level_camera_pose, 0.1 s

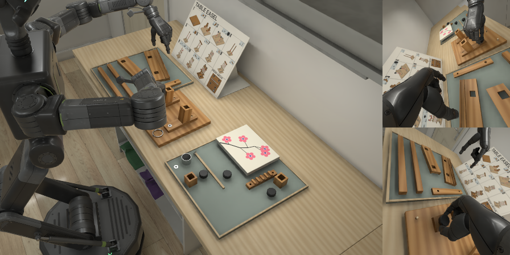R -164 961 1129, 1 100 0, 20 0 98, 15, tips 14 26 124, 16 67 125, 7 45 70, -10 41 62, -22 41 56. L -141 874 1420, 0 100 0, -72 0 69, 56, tips 15 2 124, 15 -95 125, 6 -44 74, -10 -40 66, -22 -39 60. Base. Camera 1887, 0 70 71, 100 0 0
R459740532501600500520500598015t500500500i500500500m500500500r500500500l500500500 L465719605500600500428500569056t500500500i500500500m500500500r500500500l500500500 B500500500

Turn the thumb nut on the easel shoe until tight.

R459740532501600500520500598016t503498500i499502500 Lt501500500i500499500m500500501l501500500
